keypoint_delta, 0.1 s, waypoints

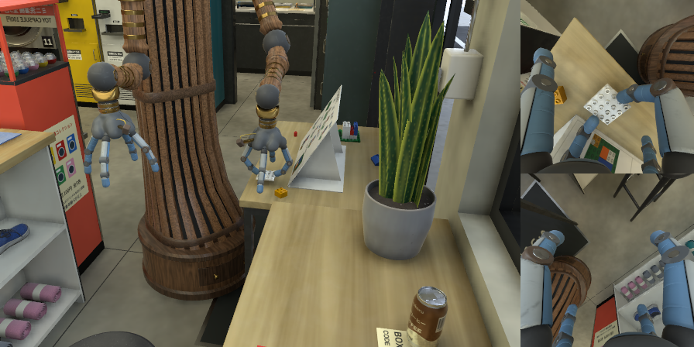R -431 590 1208, 7 99 -9, -99 8 10, 195, tips 0 -110 179, 109 0 179, 0 109 179, -109 0 179. L 26 692 1376, 0 100 0, -98 0 19, 52, tips 0 36 167, 127 0 173, 0 -36 167, -123 0 174. Base. Camera 1487, 0 45 89, 100 0 0

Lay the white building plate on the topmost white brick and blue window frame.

R500500501500499499500499499 L498440509519501475489499489t500495497i503500498m500507496r505500502 B500500500
